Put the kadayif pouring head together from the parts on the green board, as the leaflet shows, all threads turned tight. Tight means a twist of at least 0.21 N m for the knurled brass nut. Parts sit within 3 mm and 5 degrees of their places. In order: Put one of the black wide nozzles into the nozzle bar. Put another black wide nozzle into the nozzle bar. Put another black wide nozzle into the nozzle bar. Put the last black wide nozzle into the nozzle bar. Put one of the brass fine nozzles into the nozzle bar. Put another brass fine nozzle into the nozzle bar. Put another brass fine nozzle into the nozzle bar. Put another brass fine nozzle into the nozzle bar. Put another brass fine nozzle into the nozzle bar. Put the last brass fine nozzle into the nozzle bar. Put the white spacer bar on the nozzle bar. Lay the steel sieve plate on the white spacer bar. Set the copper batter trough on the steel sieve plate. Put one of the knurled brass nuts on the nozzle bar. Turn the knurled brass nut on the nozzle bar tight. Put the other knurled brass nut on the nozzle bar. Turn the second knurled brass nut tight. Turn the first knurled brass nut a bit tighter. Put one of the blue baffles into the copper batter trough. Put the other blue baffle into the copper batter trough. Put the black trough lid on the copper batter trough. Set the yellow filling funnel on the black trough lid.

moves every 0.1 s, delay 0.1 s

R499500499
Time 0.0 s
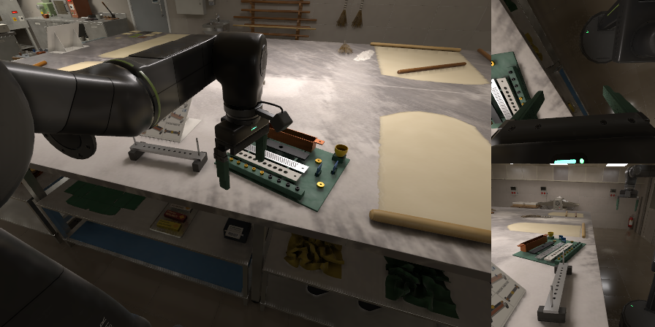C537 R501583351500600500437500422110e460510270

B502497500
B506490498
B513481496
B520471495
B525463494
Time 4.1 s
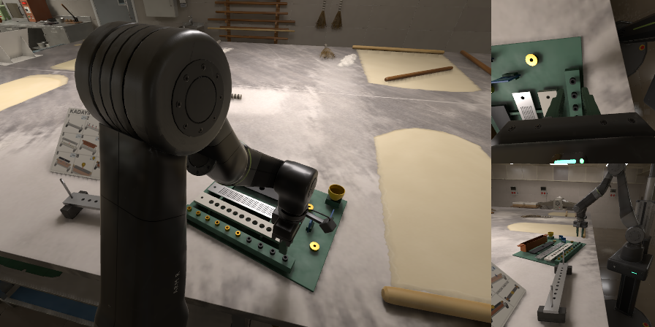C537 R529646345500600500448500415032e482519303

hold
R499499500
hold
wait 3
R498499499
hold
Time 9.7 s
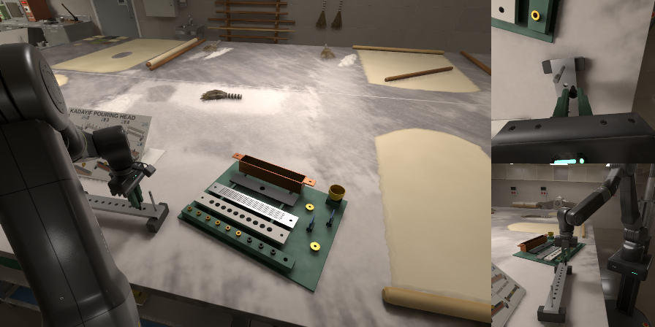C537 R415643386501600499480500402015e433526316

hold
hold
hold
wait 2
R501499498
hold
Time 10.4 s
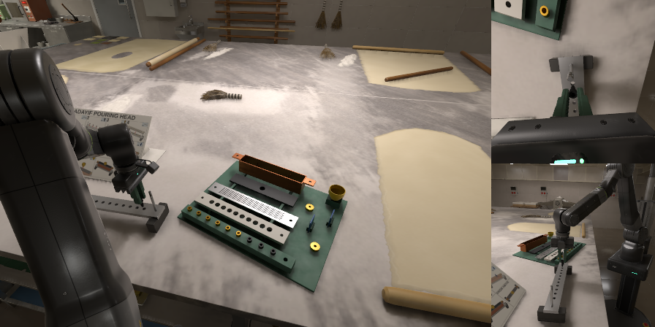C537 R416644389500600500481499402015e433527319

hold
hold
R501505499
R502512499
R501517499
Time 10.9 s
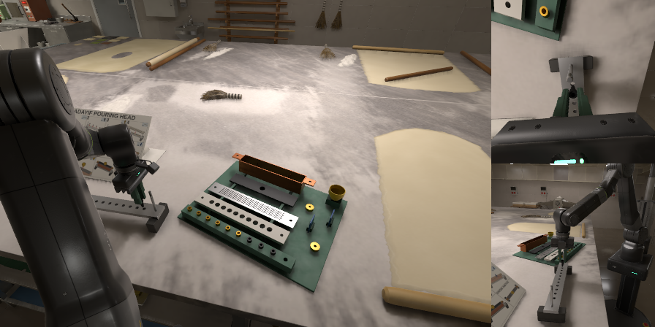C537 R416645389500600500481499402015e432527319

R500518499
R500514499
R501509498
R501504498
hold
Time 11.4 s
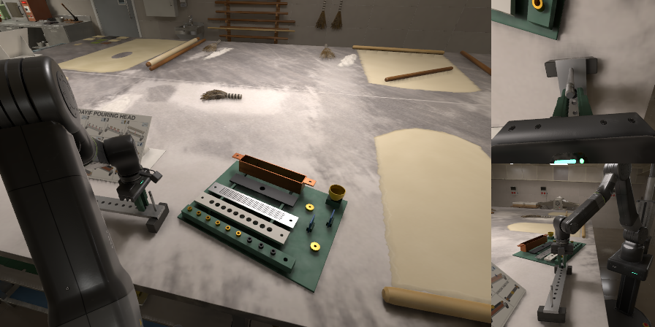C537 R416653389500600500481499402015e431530323

hold
R500499499
hold
hold
hold
R500499499500500500513
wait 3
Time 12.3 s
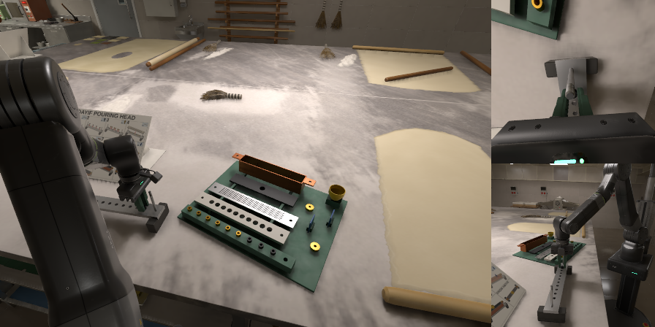C537 R416653389500600499481499402026e430531323

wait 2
R501497498
R502490498
R508485497501501500504
R521484494501502500500
R535487491500503500500
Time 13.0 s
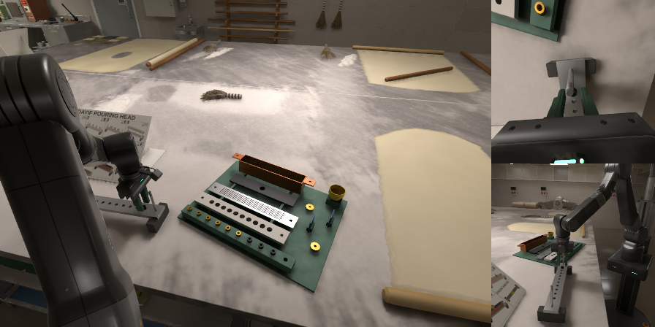C537 R418650388500600500481500402028e432529321

R546491488500504500500
R551494487500505499500
R552496487500505499500
R551497486500504500500
R551498485500504500500
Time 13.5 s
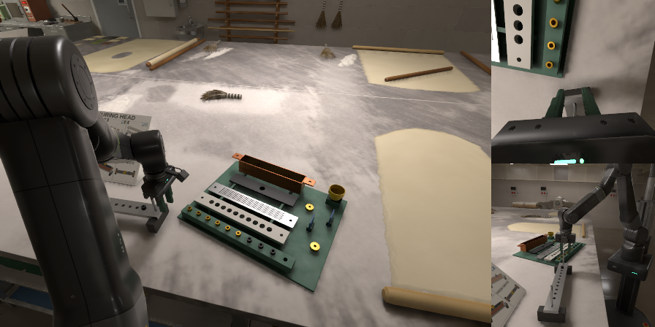C537 R441645383500600500473500404032e444523316

R552499485500505499500
R552500485500505499500
R551501485500505499500
R551501484500505499500
R550501484500505500500
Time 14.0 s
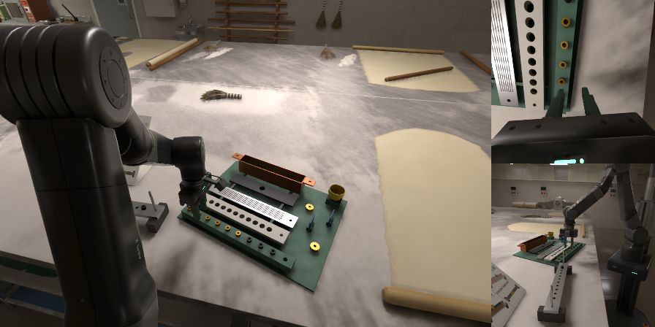C537 R469645375500600500465500406032e456520312

R550502483500505500500
R550502483500504499500
R550503482500504499500
R549504480500505499500
R549505479500505499500
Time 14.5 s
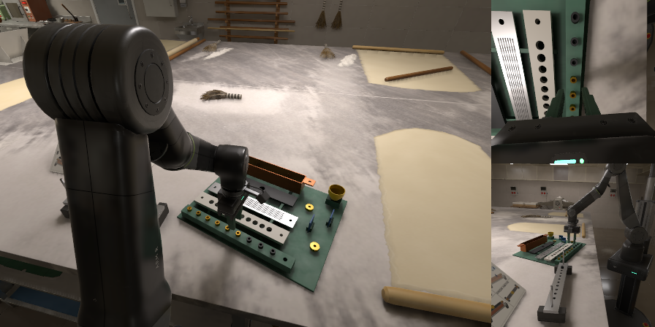C537 R496647366499600500457500410032e468520310

R546505478500505499500
R541506475500504499500
R532507475499504499500
R518507479
R507505485500502499500
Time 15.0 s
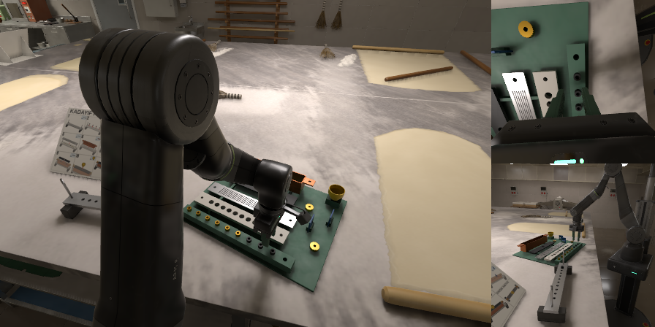C537 R519650354500600500449500414032e479521309

R501502492
R500500497500500500500
R499499500
hold
hold
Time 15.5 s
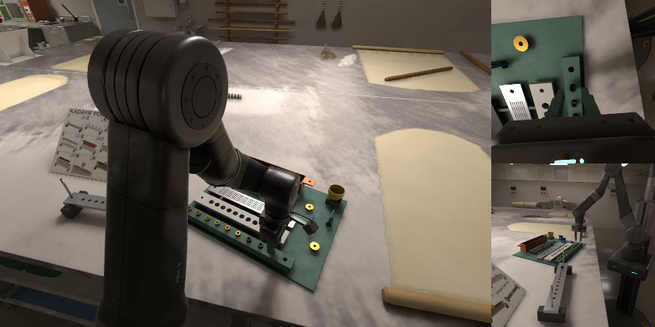C537 R522651350500600500448500414032e481521308

hold
R499500500
R498500500
hold
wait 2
R499508500
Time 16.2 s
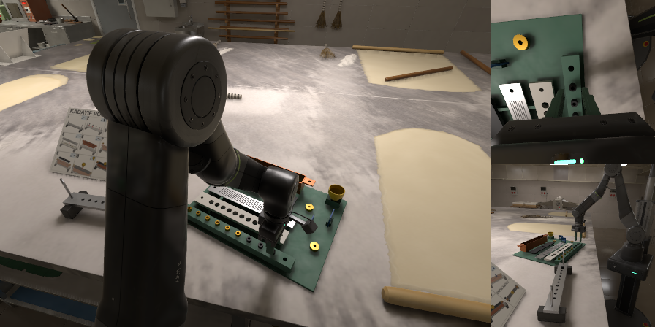C537 R521651350500600500448500414032e481521308

R499516500
R499517500
R500512500
R499506499
hold
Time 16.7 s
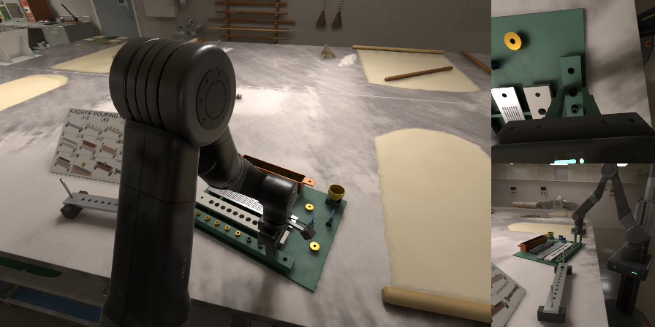C537 R521658350500600500448500414032e483523313

hold
R500500499500500500468
hold
hold
R499499500
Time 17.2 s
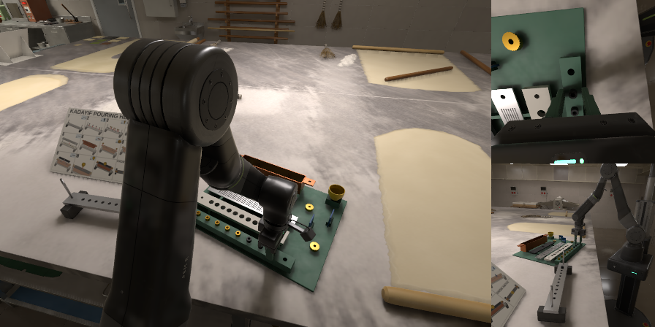C537 R521659350500600500448500414032e483524313

hold
hold
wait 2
R499492499
R499482499
R499470500
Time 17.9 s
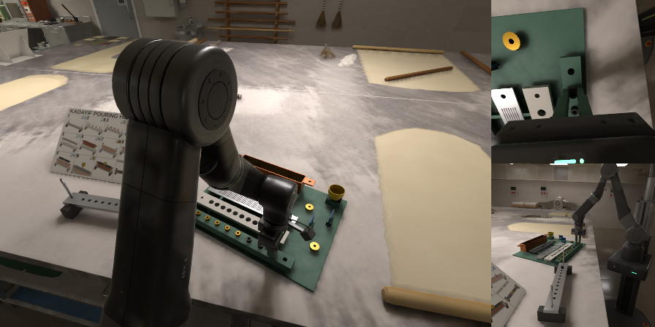C537 R521657350500600500448500414015e483523312

R497464500
R489468502
R478477504500499500500
R464485508500497500500
R453490510500496500500
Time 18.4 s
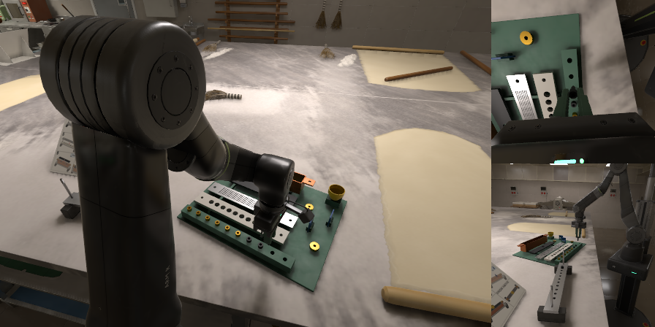C537 R516642351500600500449500414015e475517302

R448494511500496500500
R448496511500496501500
R448497511500496501500
R448498512500496501500
R447499512500496501500
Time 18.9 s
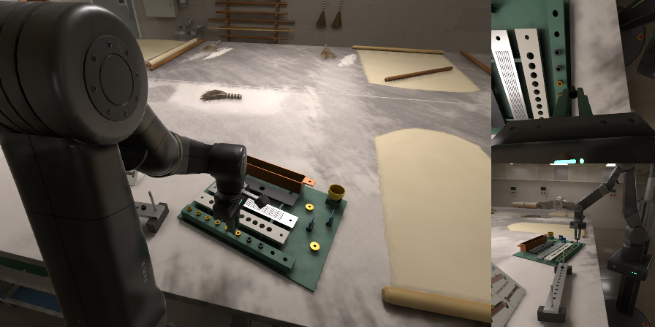C537 R490639358500600500455500411015e464514298

R447499513500496501500
R448499513500496500500
R448500513500496500500
R448501513501496501500
R448501514501496501500
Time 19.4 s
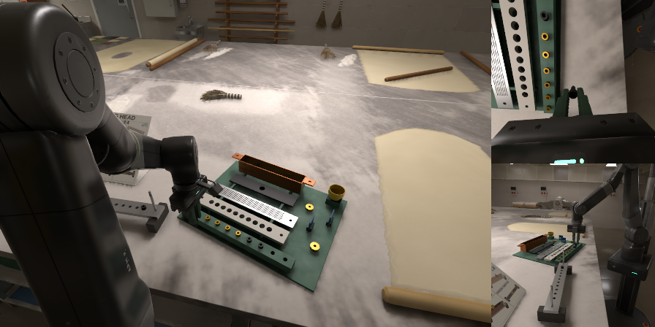C537 R462638365501600499462500407015e454515299

R448501515500496501500
R448502515500496501500
R449502515500496501500
R449502515500496501500
R449503517500496501500
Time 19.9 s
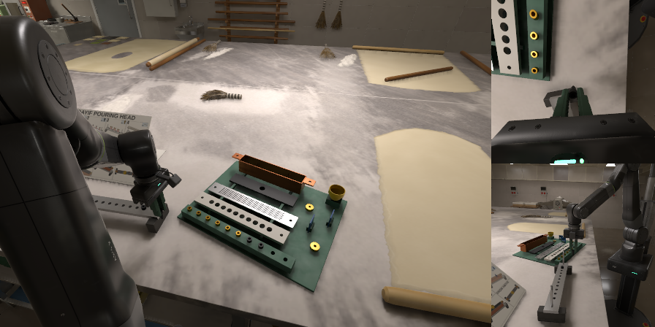C537 R435639373501600500469500405015e443518305

R450503517500496500500
R451504518501496500500
R452504520501496501500
R456505522500496501500
R463506523500496501500
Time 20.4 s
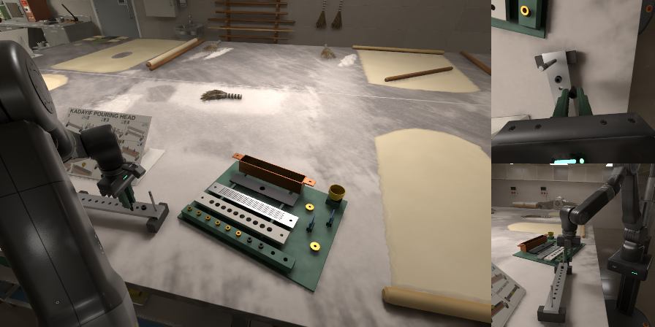C537 R408641383501600500476500403015e430525314

R477506520
R490505516501498500500
R497502508
R499500502500500500500
hold
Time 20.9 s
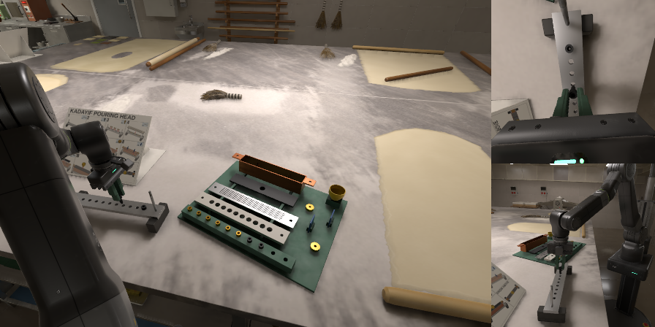C537 R397644392500600500481500402015e423532321

hold
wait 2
R501499498
R502499498
hold
hold
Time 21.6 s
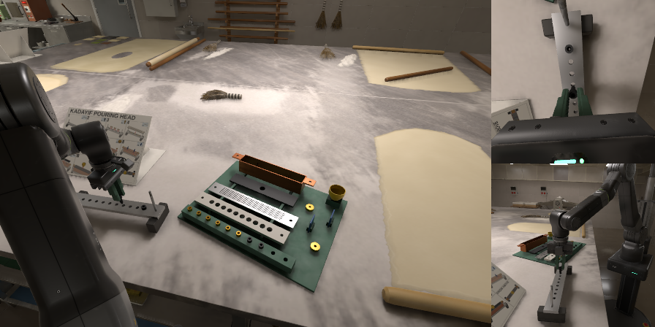C537 R397644392500600500481500402015e423532321

hold
R501505499
R501512499
R501517499
R501518498
R501514498
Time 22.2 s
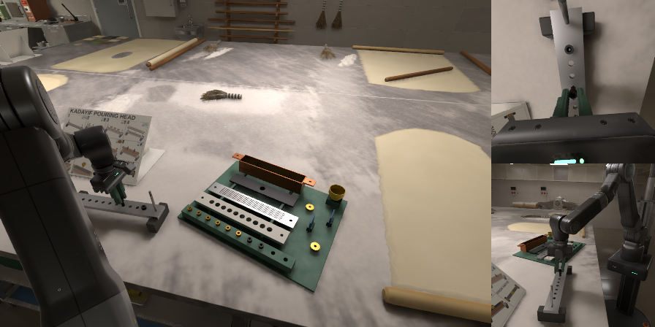C537 R397649392500600500481500402015e422534323

R501508499
R501503499
hold
hold
R501500499500500500513
hold
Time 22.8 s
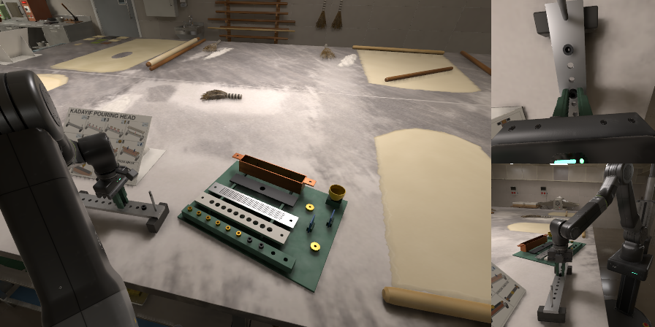C537 R397653392500600500481500402015e421535325

hold
hold
R500498499
R500491499
R504485498500500500504
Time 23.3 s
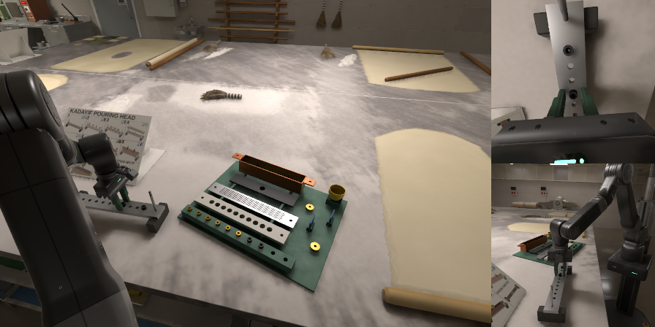C537 R398653392500600500481500402028e421536325

R517483496500501500500
R532485493500502500500
R543489490500503500500
R549493489500504500500
R551496489500505500500
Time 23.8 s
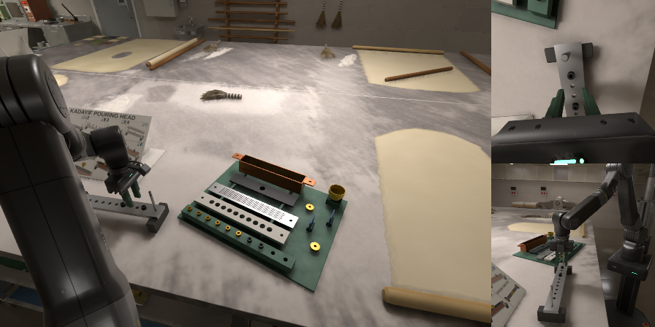C537 R412646389500600500477500403032e429529320

R551497488500505500500
R551497487500504500500
R551498487500504499500
R551499487500504499500
R551500487500504499500
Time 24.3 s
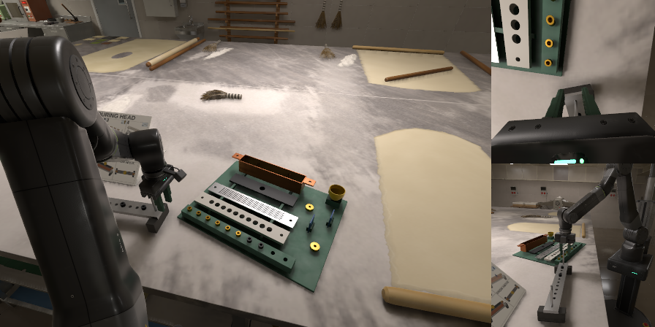C537 R440645383500600500469500405032e442523316

R551500487500504500500
R551501487500504500500
R551501486500505499500
R550501485500505499500
R550502485500504499500
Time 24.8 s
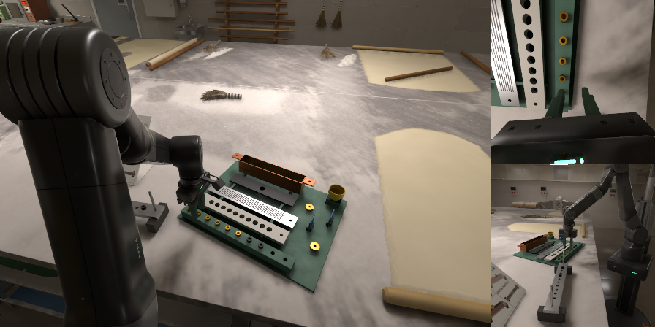C537 R467646376499600500461499408032e454521313

R550502485500504499500
R550502484500504499500
R549503482500504499500
R548504481500504499500
R547505480500504500500
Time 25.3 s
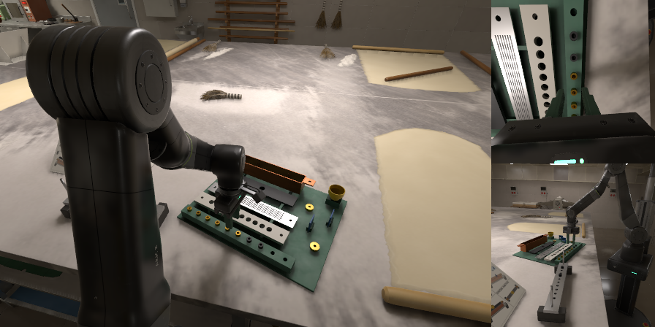C537 R494647368500600500454500411032e466520312

R543506478500504500500
R536506477500504499500
R523506479500503499500
R510505483500502499500
R502503490
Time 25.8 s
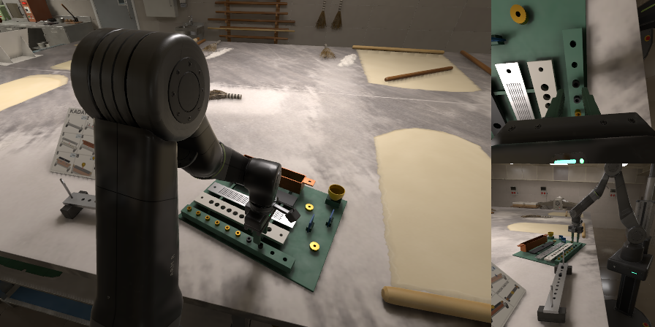C537 R513651357499600500449500414032e476521310

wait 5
R499500500
hold
hold
hold
R499508499
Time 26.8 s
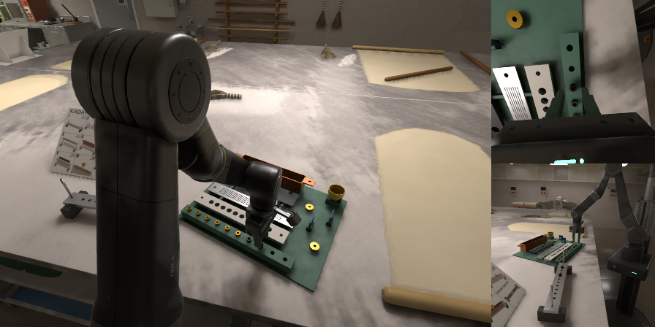C537 R513651355500600500448500414032e476521310

R498516500
R498517500
R499512500
R500506499
hold
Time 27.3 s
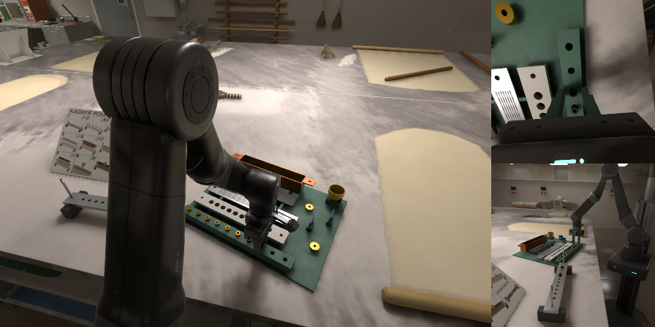C537 R513658356500600500448500414032e478523315

hold
R499499499500500500468
hold
hold
hold
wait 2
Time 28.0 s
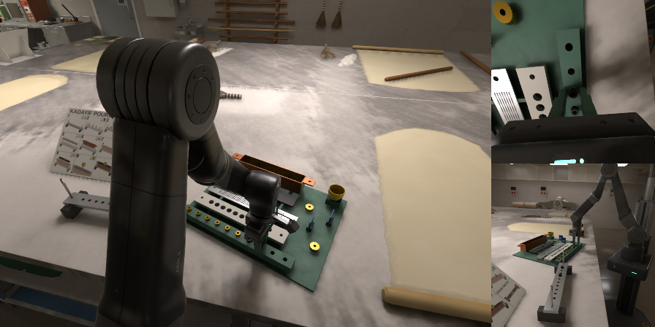C537 R513658356500600500448500414015e478524315

hold
hold
R499491499
R499481499
R499469499
R497463500
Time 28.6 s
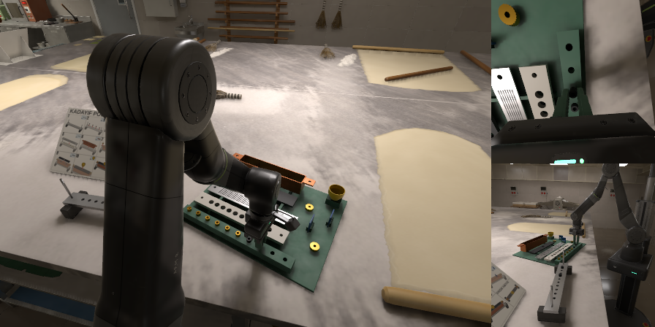C537 R513655355500600500448500414015e477522312

R486467502500499500500
R472478505500498500500
R458487508500497500500
R449492510500497500500
R445494510500496501500
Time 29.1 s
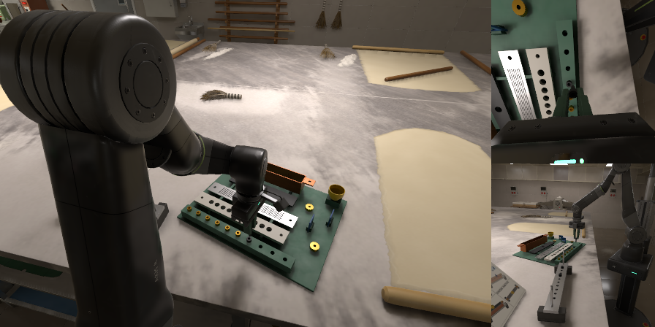C537 R502640358501600500451500413015e468516301

R444496511500496501500
R444497511500496501500
R444498511500496501500
R445498511500496501500
R445499512500496501500
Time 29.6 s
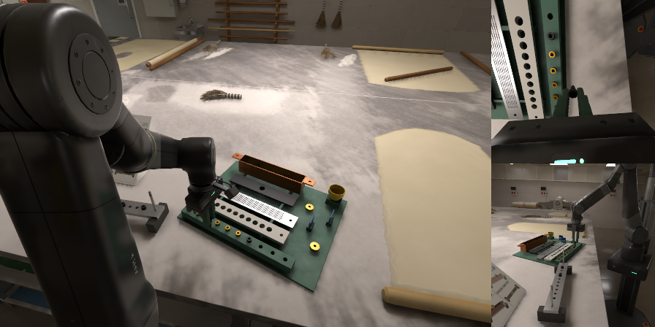C537 R472638364500600500457500410015e458515299

R444500512501496501500
R444500512501496500500
R445501512500496500500
R445501513500496501500
R445501514500496501500
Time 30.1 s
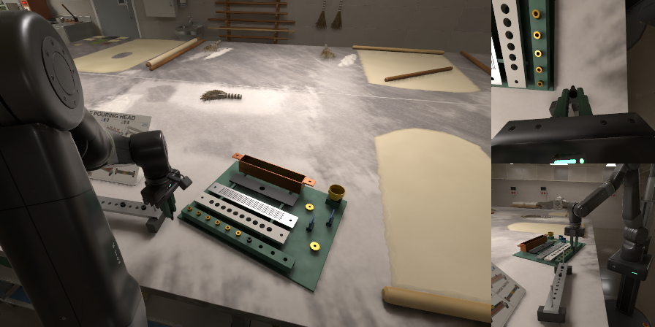C537 R443638371501600500464500407015e447517303

R445501514500496501500
R446502514500496501500
R446502515500496501500
R446503515500496501500
R447503516501497501500
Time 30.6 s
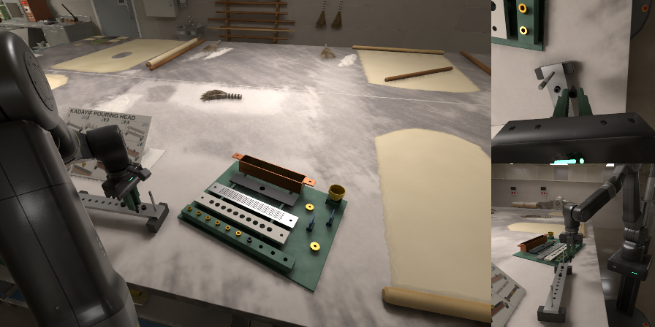C537 R414639379501600500471500404015e434522310

R448503517501496500500
R449504519500496500500
R452505521500496501500
R458506523500497501500
R473505520500498501500
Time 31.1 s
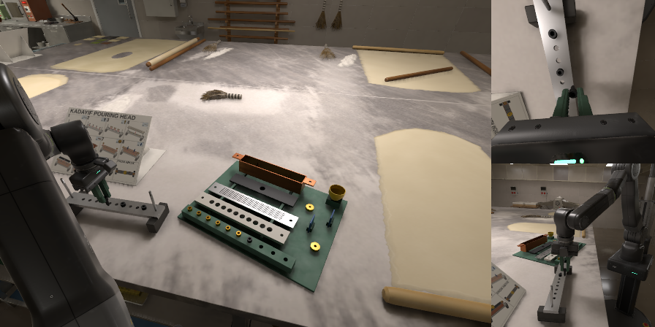C537 R386642389501600500478500402015e419533319

R487505516501498501500
R496502509
hold
R501499499500500500500
R501499499
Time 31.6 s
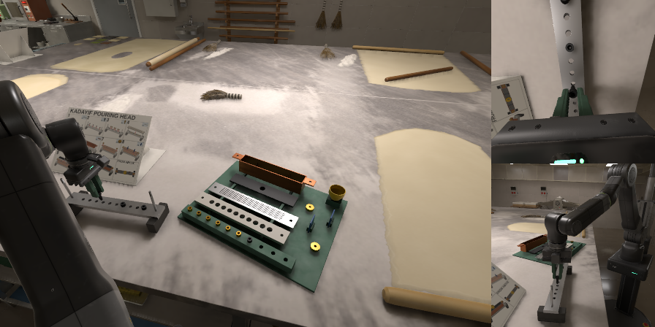C537 R378644396500600500481500402015e413539324

R501500499
R501505499
R501511499
R501517499
R501518499
